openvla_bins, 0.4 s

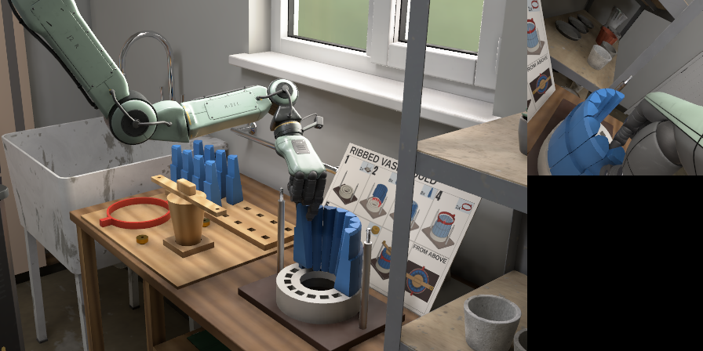R 93 77 1515, -6 96 27, 40 27 -87, 10, tips 19 35 148, 21 74 150, 8 54 76, -14 51 67. Camera 814, 0 -94 -35

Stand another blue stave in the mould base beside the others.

128 133 130 128 128 128 0 128 126 129 128 130 129 128 128 128 128 128 128
